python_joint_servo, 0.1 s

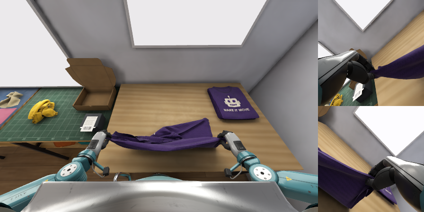R joints 9 79 -74 129 -52 -59 118, 320 -322 143, 44 0 -90, 90 1 44, 0, tips 16 41 123, 20 56 125, 3 55 125. L joints -20 60 -37 134 -42 -55 89, 320 263 145, 41 0 -91, -91 0 -41, 0, tips 10 -43 123, 21 -55 125, 5 -57 125. Torso joints 399. Base. Head 0 52. Camera 115 0 688, 62 0 -79, 0 -100 0
right.servo_j([0.161, 1.386, -1.298, 2.257, -0.901, -1.035, 2.064])
right.gripper.move(0.000)
right.move_thumb(0.016, 0.041, 0.123)
right.move_index(0.020, 0.056, 0.125)
right.move_middle(0.003, 0.055, 0.125)
left.servo_j([-0.357, 1.047, -0.648, 2.336, -0.734, -0.960, 1.552])
left.gripper.move(0.000)
left.move_thumb(0.010, -0.043, 0.123)
left.move_index(0.021, -0.055, 0.125)
left.move_middle(0.005, -0.057, 0.125)
torso.move(0.399)
base.move(0.000, 0.000, 0.000)
head.move(0.000, 0.908)

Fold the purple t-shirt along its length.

right.servo_j([0.184, 1.396, -1.282, 2.264, -0.845, -1.004, 2.039])
right.move_thumb(0.021, 0.078, 0.102)
right.move_index(0.019, 0.029, 0.111)
right.move_middle(0.005, 0.043, 0.119)
left.servo_j([-0.357, 1.042, -0.643, 2.337, -0.739, -0.966, 1.554])
left.move_thumb(0.020, -0.078, 0.102)
left.move_index(0.019, -0.031, 0.112)
left.move_middle(0.005, -0.044, 0.118)
